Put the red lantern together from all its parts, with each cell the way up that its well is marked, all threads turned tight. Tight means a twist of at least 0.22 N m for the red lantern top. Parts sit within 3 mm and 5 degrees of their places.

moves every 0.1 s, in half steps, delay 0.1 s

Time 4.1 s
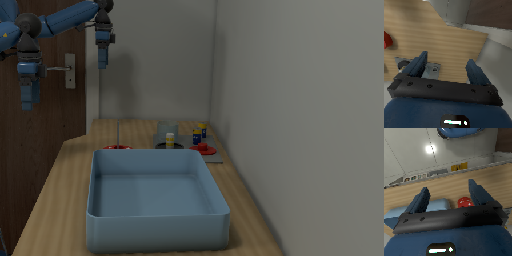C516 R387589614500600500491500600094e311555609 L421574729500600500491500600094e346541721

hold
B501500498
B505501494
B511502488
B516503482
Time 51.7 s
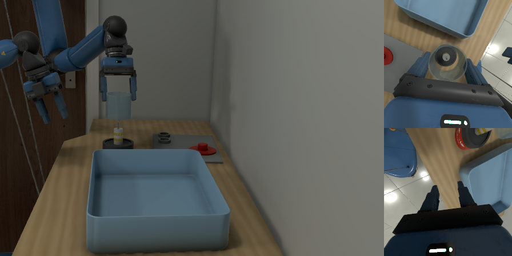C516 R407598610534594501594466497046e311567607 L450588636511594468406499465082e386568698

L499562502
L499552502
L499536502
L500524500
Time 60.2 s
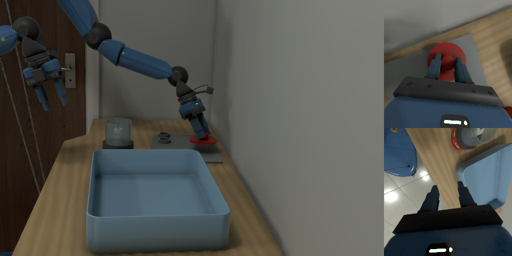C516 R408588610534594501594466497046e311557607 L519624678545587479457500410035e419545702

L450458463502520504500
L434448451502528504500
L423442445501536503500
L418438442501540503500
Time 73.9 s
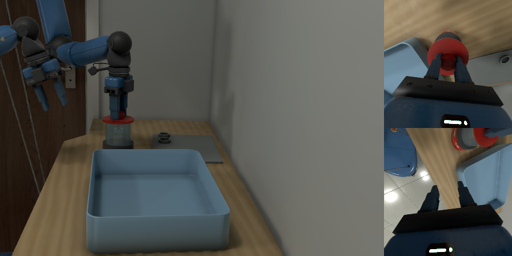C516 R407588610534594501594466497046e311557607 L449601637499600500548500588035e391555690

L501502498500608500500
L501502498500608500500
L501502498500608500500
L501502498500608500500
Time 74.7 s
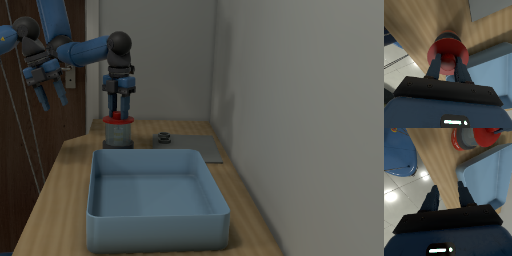C516 R407588610534594501594466497046e311557607 L449601637500600501583500445035e391555690

L498502499500608500500
L498502499500606500500
L498502499500608500500
L498502499500608500500
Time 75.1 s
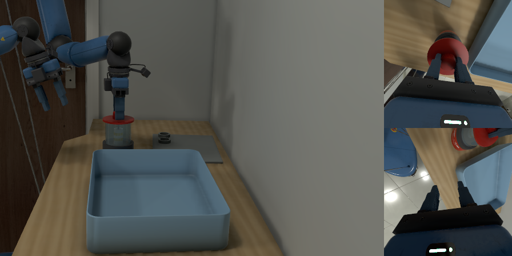C516 R407588610534594501594466497046e311557607 L449601637501600500505500400035e391555690

L498502499500598500510
L498502499500562500509
hold
hold
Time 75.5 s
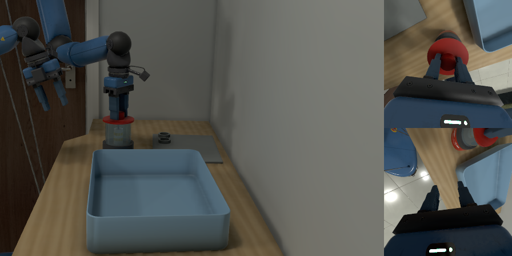C516 R407588610534594501594466497046e311557607 L449601637501600500450500413043e391555690

hold
L499500502500500500500
hold
hold
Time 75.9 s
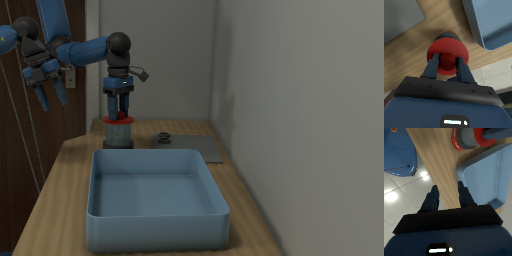C516 R407588610534594501594466497046e311557607 L449601637501600500449500414044e391555690

hold
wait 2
L500498500500454500500
L500498500500408500500
L500498500500394500500
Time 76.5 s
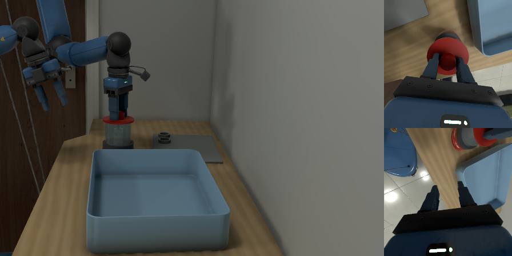C516 R407588610534594501594466497046e311557607 L449601637501600500472500404044e391555690

L500498500500394500500
L500500500500392500500
L500500500500392500500
L500500500500392500500
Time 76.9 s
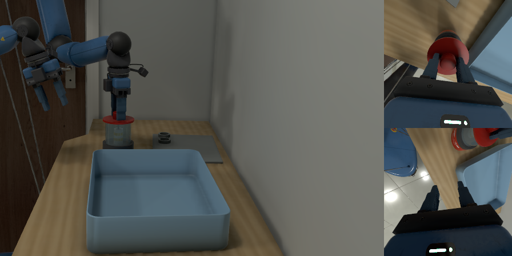C516 R407588610534594501594466497046e311557607 L449601637500600501552500414044e391555690

L500498500500394500500
L500498500500394500500
L500500500500394500500
L500500500500394500500
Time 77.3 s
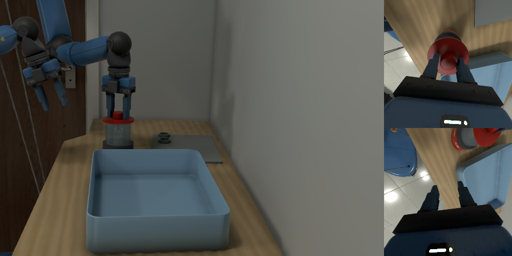C516 R407588610534594501594466497046e311557607 L449601637500600501599500490044e391555690

L500500500500392500500
L500500500500392500500
L500500500500394500500
L500498500500394500500
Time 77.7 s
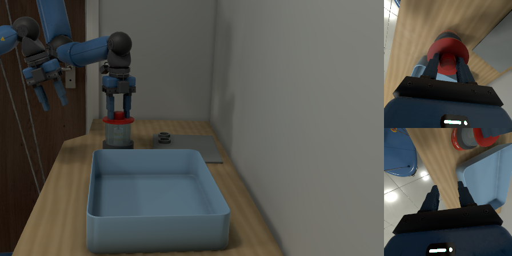C516 R407588610534594501594466497046e311557607 L449601637500600500575500566044e391555690

L500498500500392500500
L500500500500392500500
L500500500500394500500
L500500500500392500500
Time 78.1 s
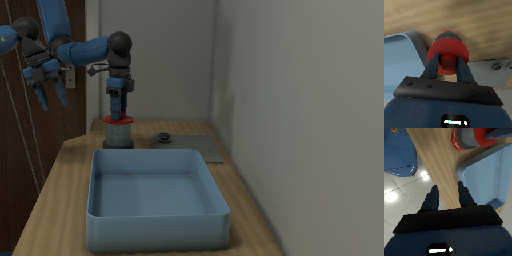C516 R407588610534594501594466497046e311557607 L449601637499600500502500600044e391555690

L500500500500392500500
L500500500500394500500
L500500500500394500500
L500498500500392500500
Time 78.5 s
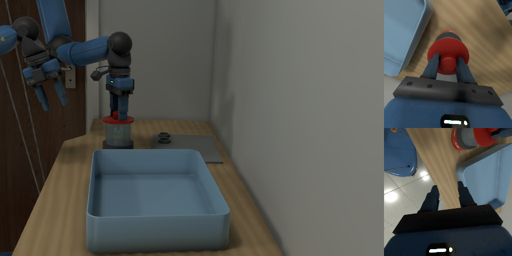C516 R407588610534594501594466497046e311557607 L449601637500600500427500569044e391555690

L500498500500392500500
L500500500501392498500
L499500502501402498479
L497500501500440500500
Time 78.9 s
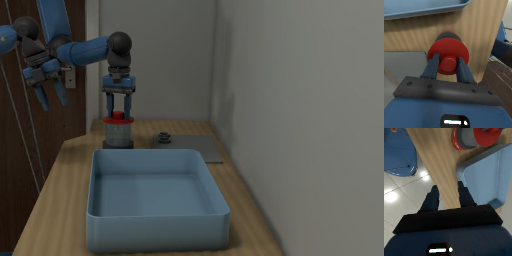C516 R407588610534594501594466497046e311557607 L449601637500600500400500495044e391555690

L500500500500480500500
L500500500
hold
hold
L500500500500546500500
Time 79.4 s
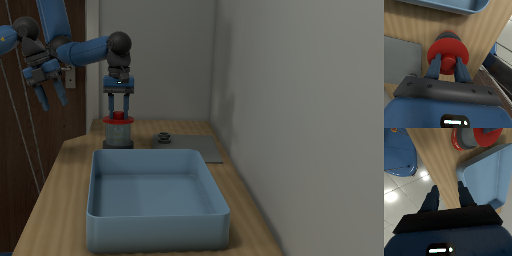C516 R407588610534594501594466497046e311557607 L449601637500600500401500486035e391555690

L500502500500592500500
L500502500500606500500
L500502500500606500500
L500502500500606500500
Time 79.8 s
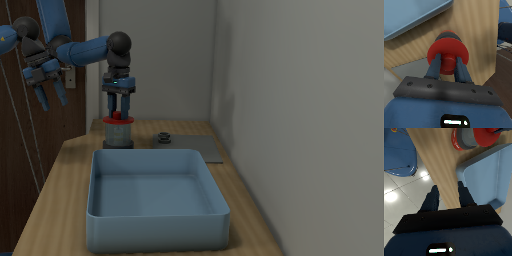C516 R407588610534594501594466497046e311557607 L449601637500600500413500550035e391555690

L500502500500608500500
L500502500500608500500
L500502500500608500500
L500502500500606500500
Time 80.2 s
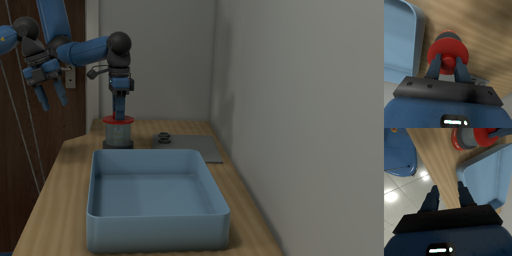C516 R407588610534594501594466497046e311557607 L449601637500600500478500598035e391555690

L500502500500606500500
L500502500500608500500
L500502500500608500500
L500502500500606500500
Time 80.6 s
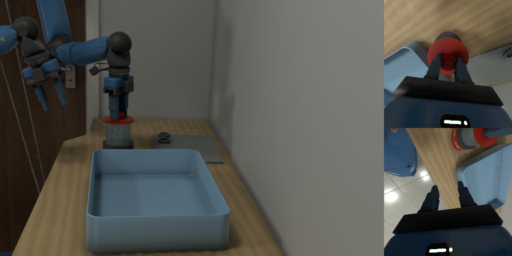C516 R407588610534594501594466497046e311557607 L449601637500600500565500576035e391555690

L500502500500606500500
L500502500500606500500
L500502500500608500500
L500502500500608500500
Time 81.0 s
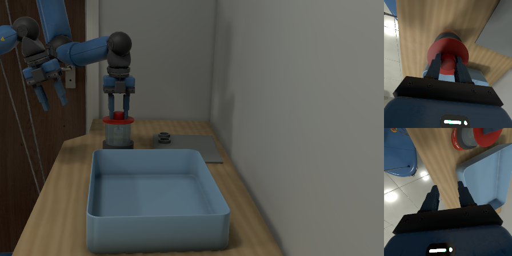C516 R407588610534594501594466497046e311557607 L449601637500600500600500503035e391555690

L500502500500608500500
L500502500500606500500
L500502500500606500500
L500502500500606500500
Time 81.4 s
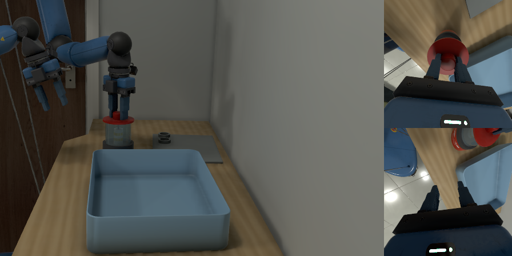C516 R407588610534594501594466497046e311557607 L449601637500600500577500436035e391555690

L500502500500608500500
L500502500500608500500
L500502500500606500500
L500502500500606500500
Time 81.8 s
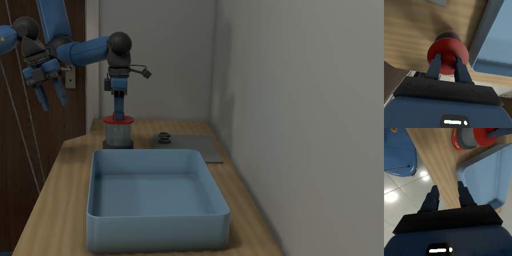C516 R407588610534594501594466497046e311557607 L449601637500600500495500400035e391555690

L500502500500600500510
L500502500500562500508
L500502500500520500500
hold
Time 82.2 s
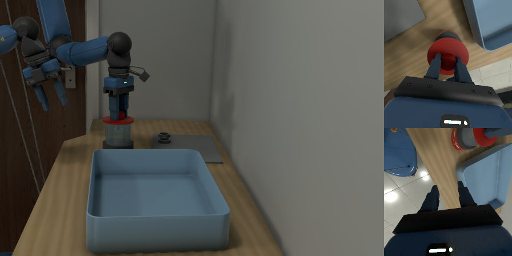C516 R407588610534594501594466497046e311557607 L449601637500600500449500414037e391555690

hold
hold
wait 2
L500498500500454500500
L500498500500408500500
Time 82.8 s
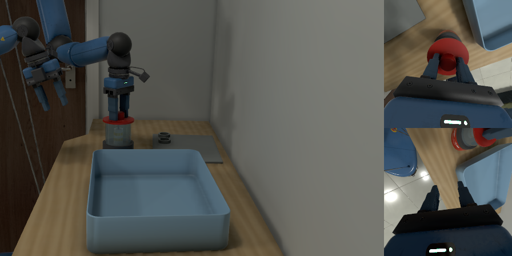C516 R407588610534594501594466497046e311557607 L449601637500600500449500414043e391555690

L500498500500394500500
L500500500500394500500
L500500500501394498500
L498500499500392500500
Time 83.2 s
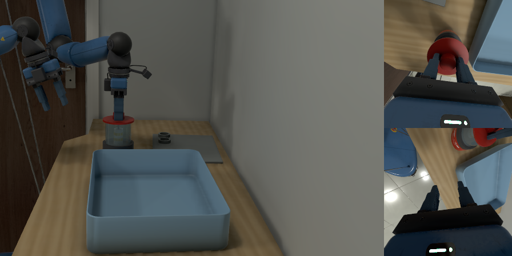C516 R407588610534594501594466497046e311557607 L449601637500600500523500403043e391555690

L498500499500392500500
L499500502500394500500
L500498500500394500500
L500498500500392500500
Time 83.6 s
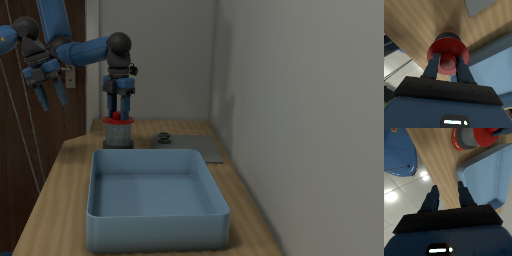C516 R407588610534594501594466497046e311557607 L449601637500600500592500460043e391555690

L500500500500392500500
L500500500500392500500
L500500500500392500500
L500500500500394500500
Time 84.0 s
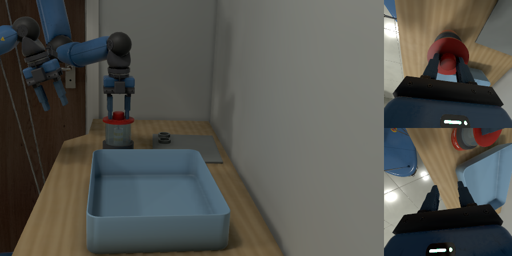C516 R407588610534594501594466497046e311557607 L449601637500600500595500531043e391555690

L500500500500394500500
L500498500500392500500
L500498500500392500500
L500500500500394500500
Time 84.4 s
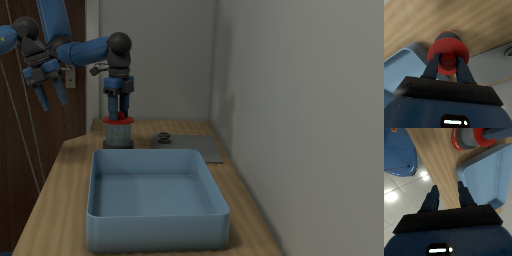C516 R407588610534594501594466497046e311557607 L449601637500600500532500595043e391555690

L500500500498394499500
L500500500498392499500
L499500502500392500500
L499500502500394500500
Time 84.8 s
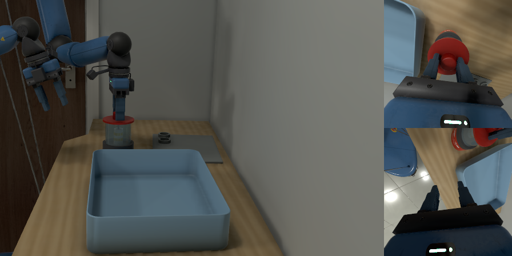C516 R407588610534594501594466497046e311557607 L449601637500600500452500587043e391555690

L500500500500394500500
L500500500500392500500
L500498500500392500500
L500498500500400500479
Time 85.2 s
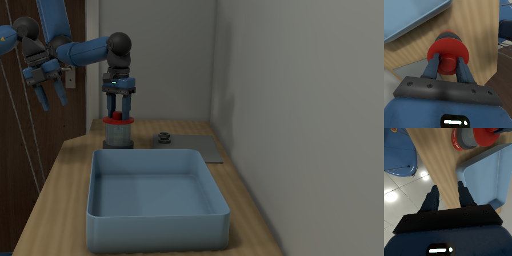C516 R407588610534594501594466497046e311557607 L449601637500600500406500534043e391555690

L500500500498438499500
hold
L500500500500498500500
hold
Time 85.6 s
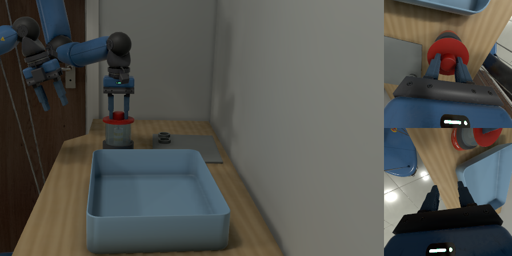C516 R407588610534594501594466497046e311557607 L449601637501600499401500486036e391555690

hold
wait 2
L500500500500546500500
L500500500500592500500
L500500500500606500500
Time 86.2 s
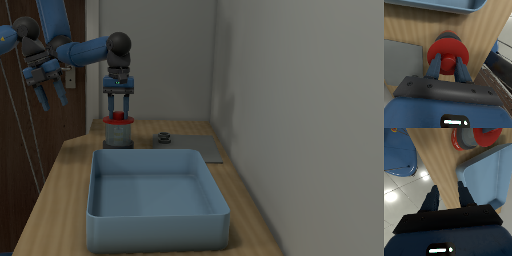C516 R407588610534594501594466497046e311557607 L449601637500600499401501511035e391555690

L500502500500606500500
L500502500500606500500
L500502500500608500500
L500502500500608500500
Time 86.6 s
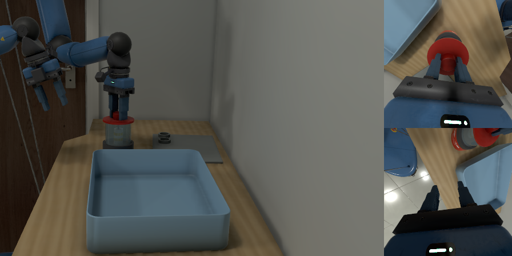C516 R407588610534594501594466497046e311557607 L449601637500600499432501574035e391555690

L500502500500606500500
L500502500500606500500
L500502500500608500500
L500502500500608500500
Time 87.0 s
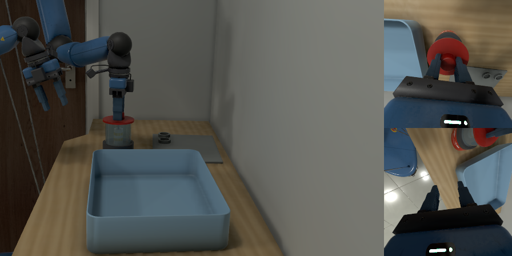C516 R407588610534594501594466497046e311557607 L449601637500600499508501600035e391555690

L500502500500608500500
L500502500500608500500
L500502500500608500500
L500502500500606500500
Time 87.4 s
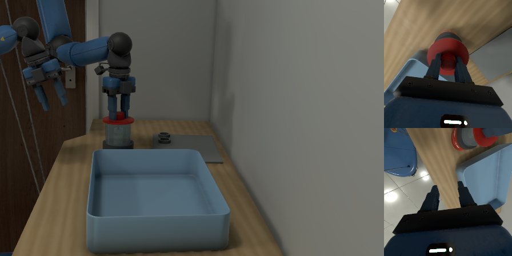C516 R407588610534594501594466497046e311557607 L449601637499600500579501561035e391555690

L500502500500606500500
L500502500500608500500
L498502499500608500500
L498502499500606500500
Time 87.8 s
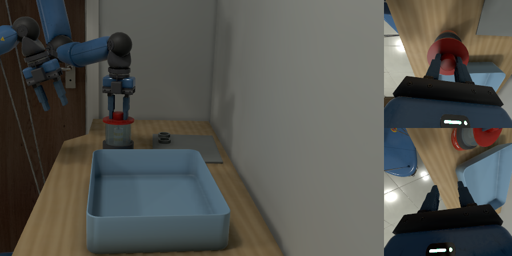C516 R407588610534594501594466497046e311557607 L449601637500600501598501483035e391555690

L500502500500606500500
L500502500500608500500
L498502499500608500500
L498502499500608500500
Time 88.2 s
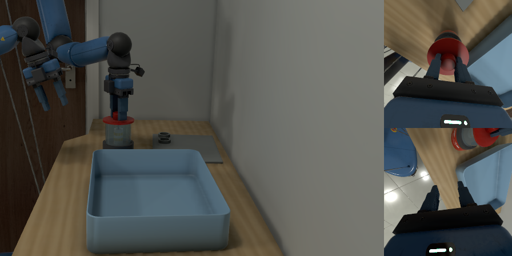C516 R407588610534594501594466497046e311557607 L449601637500600501554501416035e391555690

L500502500500606500500
L500502500500606500500
L498502499500600500510
L500502500500562500508
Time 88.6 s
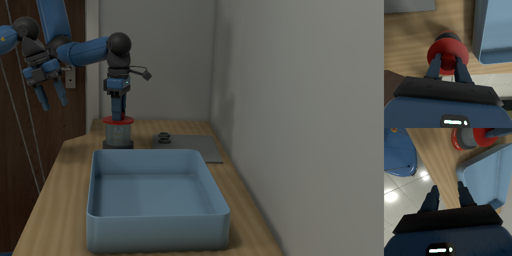C516 R407588610534594501594466497046e311557607 L449602637501600500475501403035e391555690

hold
L500502500500502500500
hold
hold
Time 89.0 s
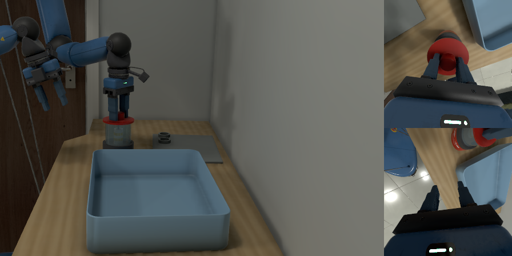C516 R407588610534594501594466497046e311557607 L449602637501600500449501414043e391555690

hold
hold
L500498500500454500500
L500498500500408500500
L500498500500394500500
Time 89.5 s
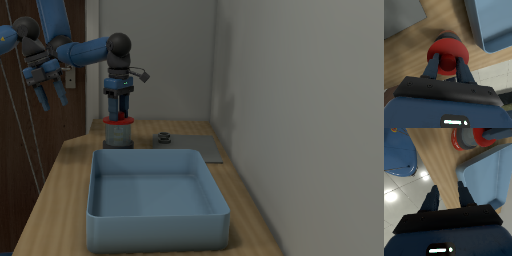C516 R407588610534594501594466497046e311557607 L449602637501600500462501407043e391555690

L498498499500394500500
L498500499500394500500
L500500500500392500500
L499500502500392500500
